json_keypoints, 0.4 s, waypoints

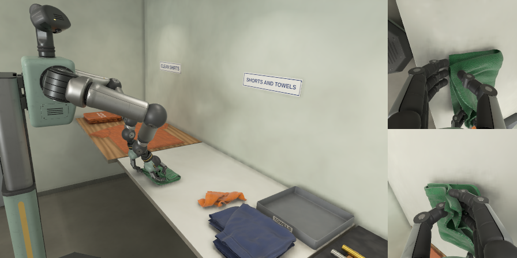R 541 -126 42, 55 -3 -83, -83 3 -55, 3, tips 0 -7 143, 23 2 144, 0 14 147, -23 6 145. L 487 38 38, 32 -3 -95, 94 -10 32, 17, tips 0 19 145, 23 -15 147, 0 -15 147, -23 -16 146. Base. Camera -41 -1260 722, 54 79 -30, 83 -55 5
{"right": {"points": [474.8, -122.4, 142.4, 550.7, -126.3, 48.8, 531.6, -125.7, 36.1], "thumb": [0.0, -6.8, 143.2], "index": [23.0, 2.3, 144.5], "middle": [0.0, 13.9, 147.0], "ring": [-23.0, 6.1, 144.5]}, "left": {"points": [448.8, 41.0, 151.6, 504.5, 35.9, 43.9, 469.8, 39.5, 32.0], "thumb": [0.0, 19.1, 145.1], "index": [23.0, -15.5, 146.8], "middle": [0.0, -15.4, 146.6], "ring": [-23.0, -15.5, 146.4]}, "base": [0.0, 0.0, 0.000]}

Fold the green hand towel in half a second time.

{"right": {"points": [474.8, -122.3, 142.4, 549.4, -126.1, 48.0, 532.7, -125.6, 36.9], "thumb": [0.0, 2.2, 138.8], "index": [23.0, 1.1, 144.0], "middle": [0.0, 3.9, 143.1], "ring": [-23.0, 4.3, 143.7]}, "left": {"points": [452.4, 40.9, 154.3, 504.1, 36.4, 43.9, 461.8, 40.9, 32.6], "thumb": [0.0, 20.6, 145.2], "index": [23.0, -19.1, 146.9], "middle": [0.0, -19.1, 146.6], "ring": [-23.0, -19.1, 146.5]}, "base": [-0.1, 0.0, 0.000]}
